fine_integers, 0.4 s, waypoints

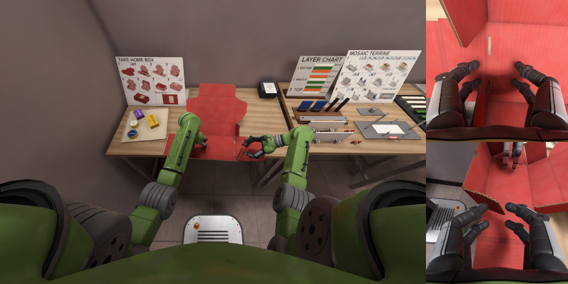R 472 -179 67, 8 79 -61, 98 4 18, 29, tips 18 -23 147, 18 22 147, -18 23 146, -18 -23 147. L 526 95 21, 17 0 -98, -4 -100 0, 60, tips 18 38 147, 18 -38 147, -18 -39 147, -18 36 146. Base. Head 0 57. Camera 98 -2 722, 54 0 -84, 0 -100 0
47237,-17893,6737,-16101,-18239,-9790,2920,1834,-2274,14651,1842,2245,14663,-1842,2291,14642,-1842,-2306,14664,52632,9522,2130,31274,-617,2751,5974,1839,3759,14681,1842,-3814,14685,-1842,-3866,14657,-1842,3617,14639,0,0,0,13,10017

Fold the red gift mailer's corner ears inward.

49411,-13252,6250,-16465,-17372,-8172,2871,1838,-2216,14652,1842,2234,14649,-1842,2324,14614,-1842,-2277,14656,52392,9592,756,31305,-631,2675,6016,1839,3767,14679,1842,-3848,14688,-1842,-4004,14834,-1842,4045,14849,8,24,8,18,10017
